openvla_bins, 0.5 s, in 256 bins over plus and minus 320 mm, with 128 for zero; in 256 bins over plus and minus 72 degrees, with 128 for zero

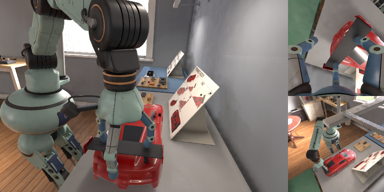R -49 119 331, -4 92 39, 13 -38 92, 103, tips 0 -60 147, 52 30 146, -52 29 146. Base. Camera 432, 4 -92 -38

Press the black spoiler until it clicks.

128 129 128 128 128 128 189 128 128 128 128 128 129 128 129 128 128 128 128
